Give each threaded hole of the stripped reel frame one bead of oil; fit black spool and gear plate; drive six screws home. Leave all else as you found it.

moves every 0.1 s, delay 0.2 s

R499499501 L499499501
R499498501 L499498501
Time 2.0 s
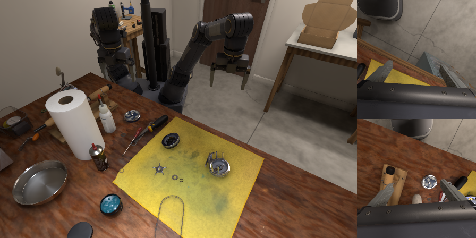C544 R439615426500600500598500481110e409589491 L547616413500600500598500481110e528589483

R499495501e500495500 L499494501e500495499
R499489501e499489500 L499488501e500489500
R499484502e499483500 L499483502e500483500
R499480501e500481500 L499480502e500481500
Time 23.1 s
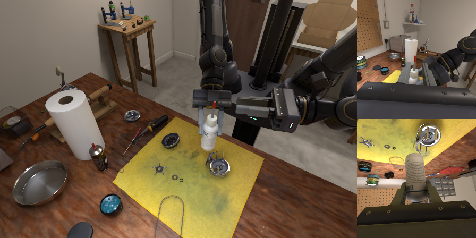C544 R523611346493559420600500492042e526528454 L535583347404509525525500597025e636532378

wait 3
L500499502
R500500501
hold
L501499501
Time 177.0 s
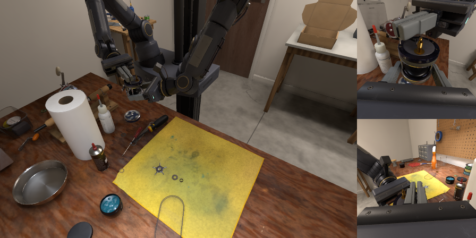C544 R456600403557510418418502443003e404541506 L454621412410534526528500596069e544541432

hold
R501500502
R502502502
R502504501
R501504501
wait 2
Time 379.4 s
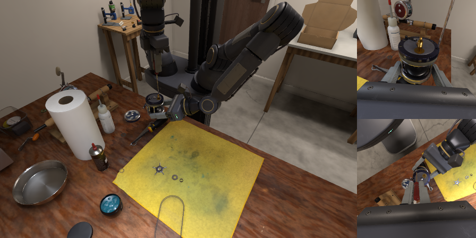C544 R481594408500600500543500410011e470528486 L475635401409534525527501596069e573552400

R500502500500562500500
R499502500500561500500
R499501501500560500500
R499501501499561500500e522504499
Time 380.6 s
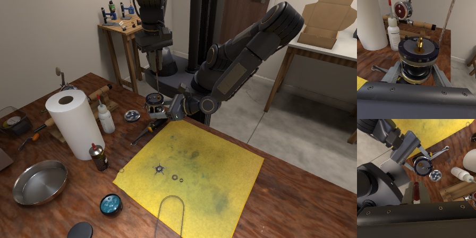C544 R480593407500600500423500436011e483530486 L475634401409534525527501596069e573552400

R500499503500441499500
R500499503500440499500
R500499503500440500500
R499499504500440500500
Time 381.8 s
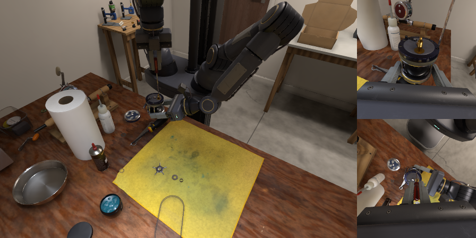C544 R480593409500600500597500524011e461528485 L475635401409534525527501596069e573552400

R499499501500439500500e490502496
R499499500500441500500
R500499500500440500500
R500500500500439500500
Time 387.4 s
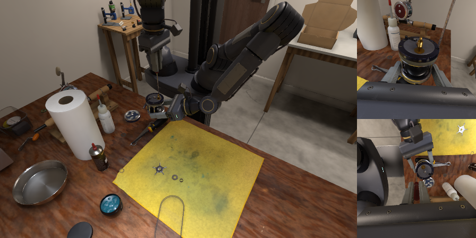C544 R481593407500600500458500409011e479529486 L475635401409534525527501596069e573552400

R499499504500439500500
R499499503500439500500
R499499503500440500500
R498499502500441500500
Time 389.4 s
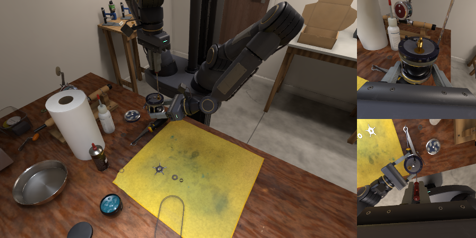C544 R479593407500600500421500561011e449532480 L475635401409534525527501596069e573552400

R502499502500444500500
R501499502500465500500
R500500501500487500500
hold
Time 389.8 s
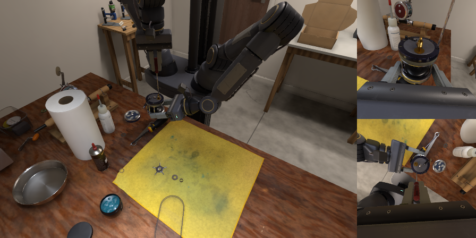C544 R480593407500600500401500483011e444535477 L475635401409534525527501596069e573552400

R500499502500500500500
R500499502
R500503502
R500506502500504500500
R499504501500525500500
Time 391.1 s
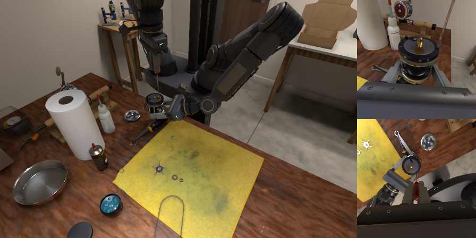C544 R479594408500600500458500591011e450531480 L475635401409534525527501596069e573552400

R500502503500561500500
R500502504500560500500
R500501504500562500500
R501501503500561500500
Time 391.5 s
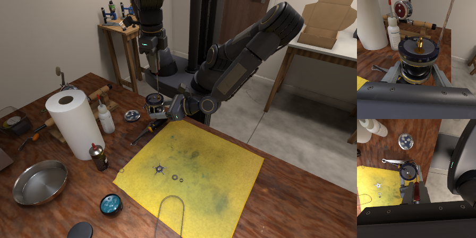C544 R479594408500600500545500590011e455530483 L475635401409534525527501596069e573552400

R501501502500561500500
R502502502500561500500e518498502
R502502502500562500500
R502501502500560500500
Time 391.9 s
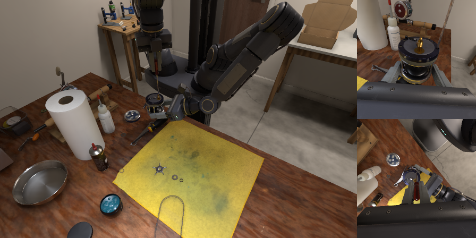C544 R480594408500600499598500520011e460528485 L475635401409534525527501596069e573552400

R501501502500561500500
R501501501500561500500
R501501501500562500500
R501502500500562499500
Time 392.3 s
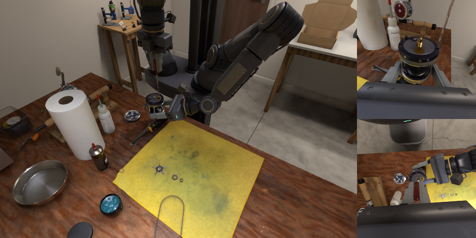C544 R480594408500600499578500437011e467528486 L475635401409534525527501596069e573552400

R501502500500562499500
R500501500500561500500e521503499
R500501501500560500500
R500501501500560500500
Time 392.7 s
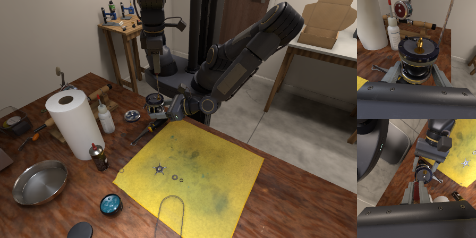C544 R481594408500600500497500400011e473528486 L475635401409534525527501596069e573552400

R499502500500560500500
R499502500500562500500
R499501501500557500500
R499498501499535500500
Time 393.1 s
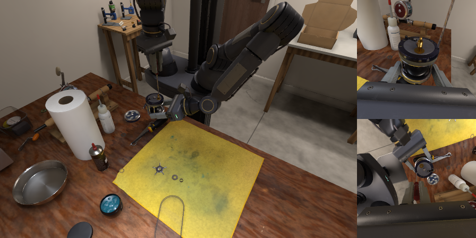C544 R480594407500600500421500439011e481530486 L475635401409534525527501596069e573552400

R500495502499509500500
R501495502500478500500
R501497502500453500500
R500499502500443500500
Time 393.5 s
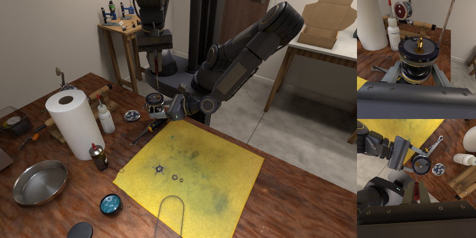C544 R480593407500600500404500471011e486531486 L475634402409534525527501596069e573552400

R501499503500441500500e485496501
R501499504500440500500
R500499504500440500500
R499499503500439500500
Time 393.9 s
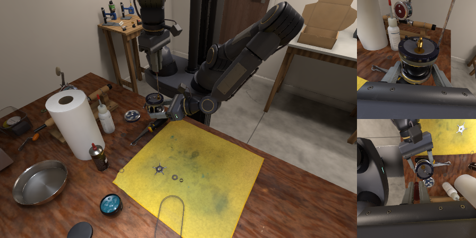C544 R481593408500600500458500409011e479529486 L475634401409534525527501596069e573552400

R499499503500439500500
R499499503500440500500
R499499503500441500500
R499499503500441500500
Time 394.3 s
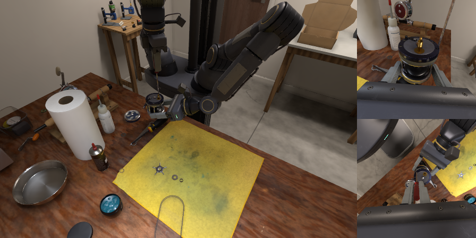C544 R481593408500600500546500411011e471528486 L475635401409534525527501596069e573552400

R498500502501440500500
R498500502501441500500e489502497
R498499502500440500500
R498499502500440500500
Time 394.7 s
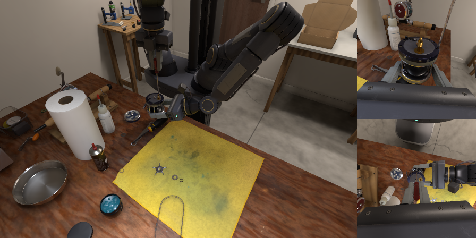C544 R480593409500600500598500480011e464528485 L475635401409534525527501596069e573552400

R498499501500440500500
R498499500500439500500
R499499500500439500500
R499500500500439500500
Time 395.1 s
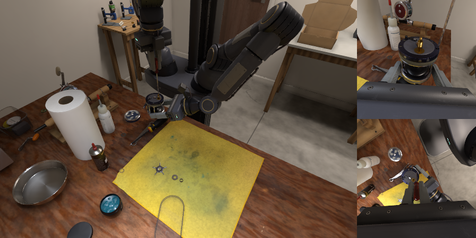C544 R479593408500600500578500563011e459529484 L475635401409534525527501596069e573552400

R499500500500440500500
R500499500500441500500
R500499500500440500500e492504495
R501499500500440500500
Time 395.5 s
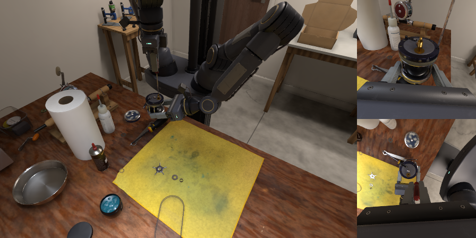C544 R479593408500600500498500600011e453530482 L475635401409534525527501596069e573552400

R501499500500440500500
R501499501500440499500
R501500501500440499500
R501500501499440500500
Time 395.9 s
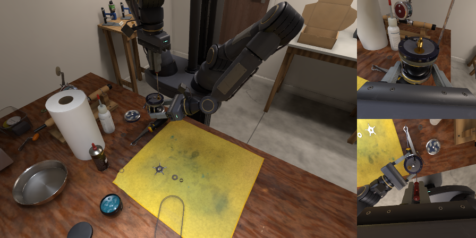C544 R479593407499600500421499561011e449532479 L475635401409534525527501596069e573552400

R502499502499445500500
R501499502500465500500
R500499502500486500500
hold
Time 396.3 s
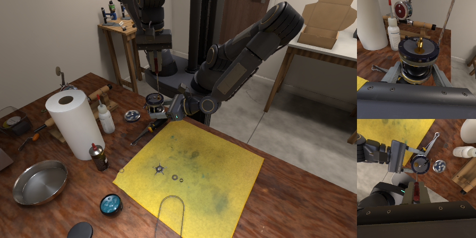C544 R480593407500600500401500483011e444534477 L475635401409534525527501596069e573552400

R500499502500500500500
R500500501
R500503501
R499506502500504500500
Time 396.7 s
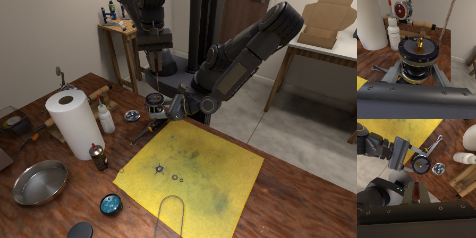C544 R480593407500600500403500478011e444535477 L475635401409534525527501596069e573552400

R498504502500525500500
R498502502500547500500
R498501502500559500500
R498501502500560500500
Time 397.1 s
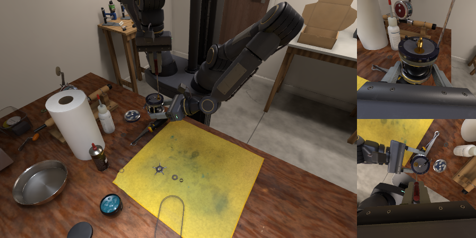C544 R480594407500600500400500503011e444535477 L475635401409534525527501596069e573552400

R498501503500561500500
R499501503500561500500e514494506
R499501503500562500500
R499501504500561500500
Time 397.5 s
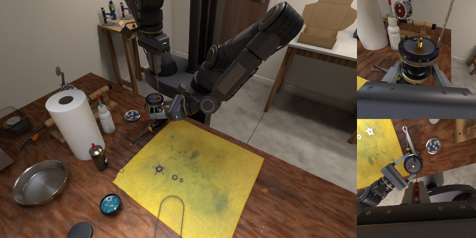C544 R479594407500600500439500579011e448532480 L475635401409534525527501596069e573552400

R499501504500560500500
R500501504500560500500
R501502503501561500500
R501502503501561500500
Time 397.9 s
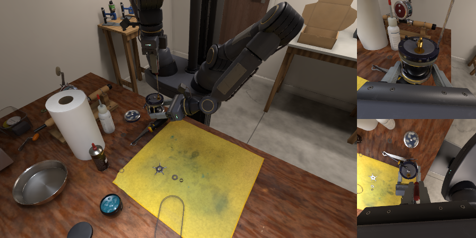C544 R479594408500600499524500597011e454530483 L475635401409534525527501596069e573552400

R501502503500562500500
R501501503500561500500
R501501503500560500500e517498503
R502501502500562500500
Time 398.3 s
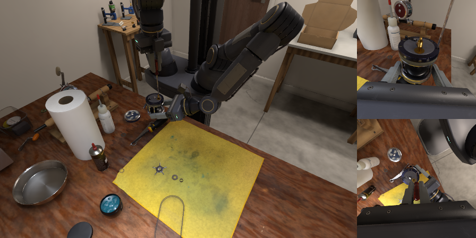C544 R480594409500600500591500542011e459529484 L475635401409534525527501596069e573552400

R502501502500561500500
R501501501500560500500
R501502501500562500500
R501502501500560500500
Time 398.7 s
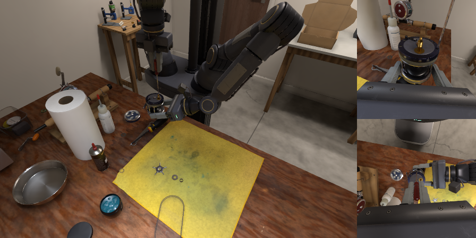C544 R480594409500600500589500455011e465528486 L475635401409534525527501596069e573552400

R501501500500562500500
R501501500500561500500
R500502500500561500500e521502500
R500502500499560500500
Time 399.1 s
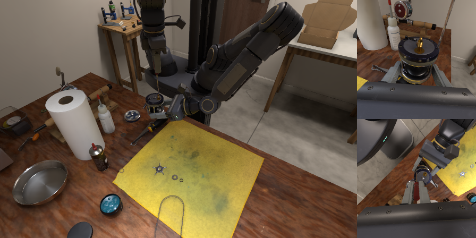C544 R481594408500600500520500402011e472528486 L475635401409534525527501596069e573552400

R500501501500562500500
R499501501500561500500
R498501500500560500500
R498501501500557500500
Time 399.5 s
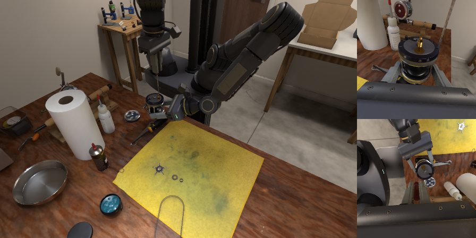C544 R481594407500600500436500423011e480529486 L475635401409534525527501596069e573552400

R499498501500537500500
R500495502500509501500
R501495502500478500500
R501497502500453500500
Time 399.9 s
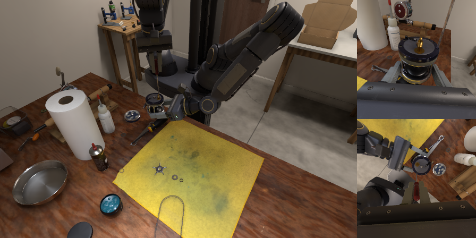C544 R480594407500600500403500477011e486531485 L475634402409534525527501596069e573552400

R500499503499442500500
R501499503499441500500
R501499503500440500500
R500499503500441500500e486498499
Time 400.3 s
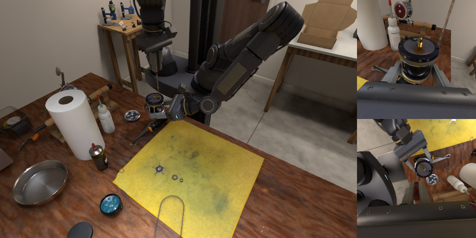C544 R480593407500600500439500420011e481529486 L475634401409534525527501596069e573552400

R500499503500441500500
R500499504500441500500
R498500503500441500500
R498500503500439500500
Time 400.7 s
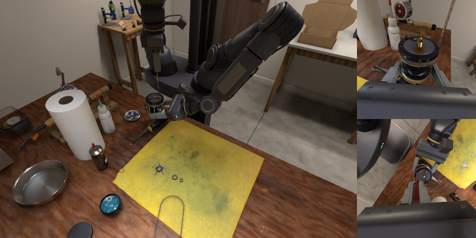C544 R481593408500600500524500403011e474528486 L475635401409534525527501596069e573552400

R498499503500440500500
R498499503500440500500
R498499502500441500500
R498499501500440500500
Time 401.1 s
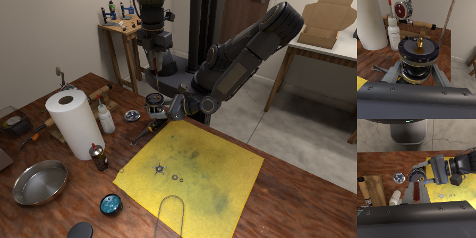C544 R480593409500600500591500458011e466528486 L475635401409534525527501596069e573552400

R498499501500440501500
R499499501500440501500e491502496
R499499501500439500500
R499500500500439500500
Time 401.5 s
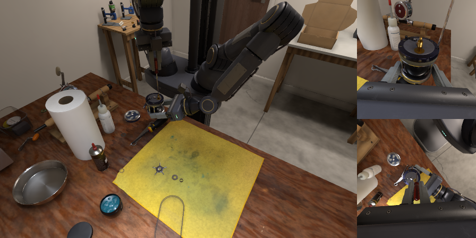C544 R479593409500600500590500544011e460528485 L475635401409534525527501596069e573552400

R499500500500441500500
R500500500500441500500
R500499500500440500500
R500499500500440500500
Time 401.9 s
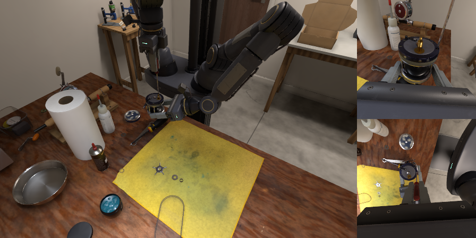C544 R479593408500600500520500598011e455530483 L475635401409534525527501596069e573552400

R500499500500440500500
R501499500500439500500
R501499501500439500500e492505495
R501500501500439499500
